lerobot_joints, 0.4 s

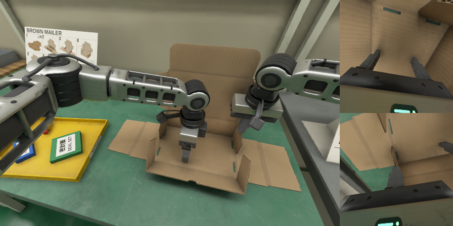R joints 94 36 -98 99 83 -79 65, 487 -140 89, 17 0 -99, 3 100 0, 0. L joints 86 16 -101 89 86 -78 -18, 434 19 19, 0 0 -100, 100 -5 0, 84. Torso joints 359. Base. Head 11 41. Camera 121 17 440, 74 15 -66, 20 -98 0
{"right_j1.pos": 93.8, "right_j2.pos": 36.3, "right_j3.pos": -98.4, "right_j4.pos": 98.7, "right_j5.pos": 83.4, "right_j6.pos": -79.3, "right_j7.pos": 64.9, "right_grip.pos": 0, "left_j1.pos": 85.9, "left_j2.pos": 15.7, "left_j3.pos": -100.9, "left_j4.pos": 89.2, "left_j5.pos": 86.4, "left_j6.pos": -78.3, "left_j7.pos": -18.4, "left_grip.pos": 77, "t1.pos": 358.7, "forward.pos": 0.0, "left.pos": 0.0, "turn_left.pos": 0.0, "pan.pos": 11.5, "tilt.pos": 41.3}

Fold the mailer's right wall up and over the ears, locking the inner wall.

{"right_j1.pos": 92.8, "right_j2.pos": 36.2, "right_j3.pos": -98.3, "right_j4.pos": 98.2, "right_j5.pos": 82.5, "right_j6.pos": -79.1, "right_j7.pos": 64.8, "right_grip.pos": 0, "left_j1.pos": 94.0, "left_j2.pos": 21.9, "left_j3.pos": -96.9, "left_j4.pos": 103.8, "left_j5.pos": 92.3, "left_j6.pos": -84.0, "left_j7.pos": -10.7, "left_grip.pos": 77, "t1.pos": 357.3, "forward.pos": -0.1, "left.pos": 0.0, "turn_left.pos": 0.0, "pan.pos": 11.5, "tilt.pos": 41.3}
